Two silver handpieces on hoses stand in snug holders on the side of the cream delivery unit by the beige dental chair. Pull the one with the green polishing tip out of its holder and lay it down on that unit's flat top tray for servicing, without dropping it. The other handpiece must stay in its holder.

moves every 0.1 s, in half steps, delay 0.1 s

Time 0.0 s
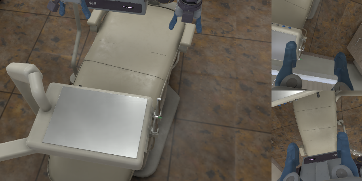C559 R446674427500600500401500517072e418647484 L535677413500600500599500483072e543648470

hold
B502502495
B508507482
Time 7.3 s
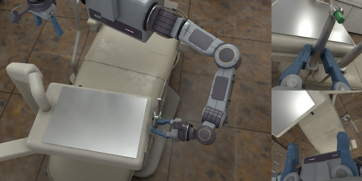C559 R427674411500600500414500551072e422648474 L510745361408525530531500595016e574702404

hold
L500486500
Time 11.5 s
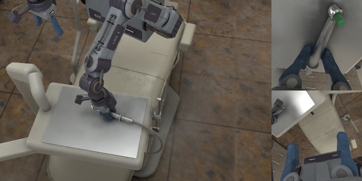C559 R427674411500600500414500551072e422647474 L472744371526596490536500593016e489657422

hold
hold
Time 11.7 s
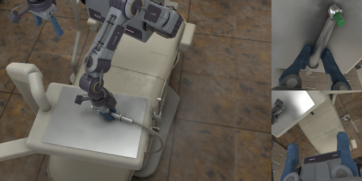C559 R427674411500600500414500551072e422647474 L472744371526596490536500593016e489657422

L500500500500500500525
hold
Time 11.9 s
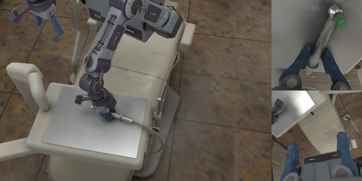C559 R427674411500600500414500551072e422647474 L472744371526596490536500593016e489657422

hold
hold
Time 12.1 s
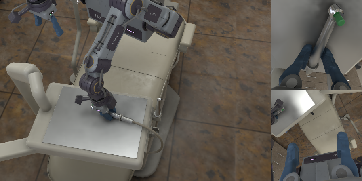C559 R427674411500600500414500551072e422647474 L472744371526596490536500593019e489657422

hold
hold
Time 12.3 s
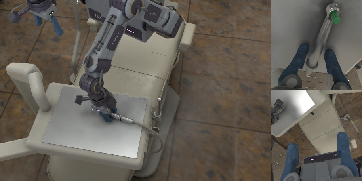C559 R427674411500600500414500551072e422647474 L472744371526596490536500593034e489657422

hold
hold
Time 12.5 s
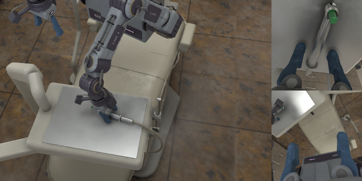C559 R427674411500600500414500551072e422647474 L472744371526596490536500593041e489657422

L500496500
L500480500
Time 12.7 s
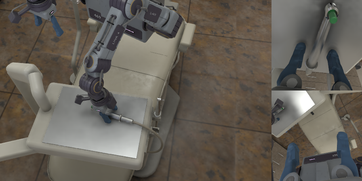C559 R427674411500600500414500551072e422647474 L472744371526596490536500593041e489657422

L502456502500500500516e519482508
L507422509
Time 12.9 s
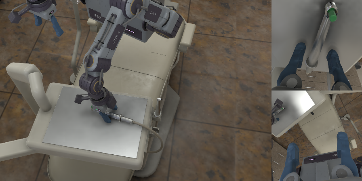C559 R427674411500600500414500551072e422647474 L472741371526596490536500593042e490655423

L513396517500500500530
L516382523
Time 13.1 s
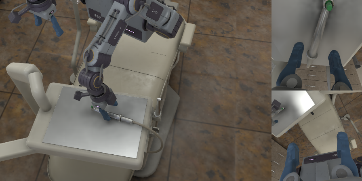C559 R427674411500600500414500551072e422647474 L473736371526596489536501593052e491654424

L516386527
L513420519
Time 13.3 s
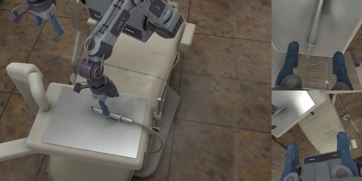C559 R427674411500600500414500551072e422647474 L474726373526596489536501593069e495650428

L507456511
hold
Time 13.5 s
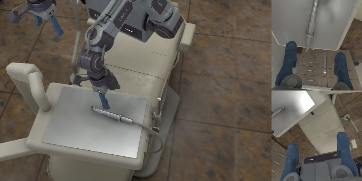C559 R427674411500600500414500551072e422647474 L475719375526596489536501593072e497647433

hold
hold
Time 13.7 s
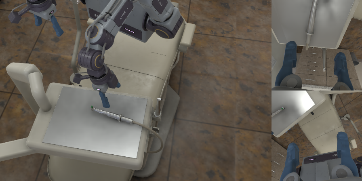C559 R427674411500600500414500551072e422647474 L475718375526596489536501593072e498647433

hold
hold
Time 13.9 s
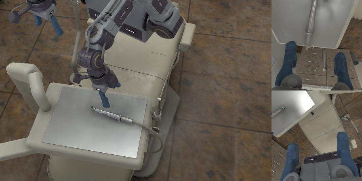C559 R427674411500600500414500551072e422647474 L475718375526596490536500593072e498647433

hold
hold
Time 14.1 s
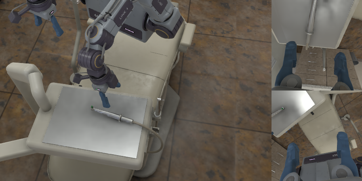C559 R427674411500600500414500551072e422647474 L475718375526596490536500593072e498647433

hold
hold
